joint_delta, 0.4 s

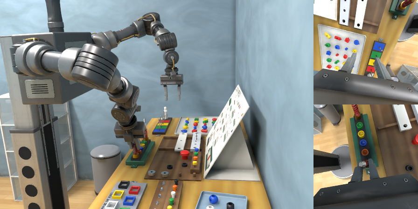R joints 90 36 -123 126 -31 -14 -104, 382 -109 74, 0 50 -86, 100 0 0, 17. L joints 114 35 -125 112 -64 10 -107, 493 278 182, 0 0 -100, -100 0 0, 54. Torso joints 728. Base. Camera 688 -1191 502, -18 96 -23, 98 17 -6

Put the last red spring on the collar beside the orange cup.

R499501500502500495504513 L500500500501500500500500 B500500500
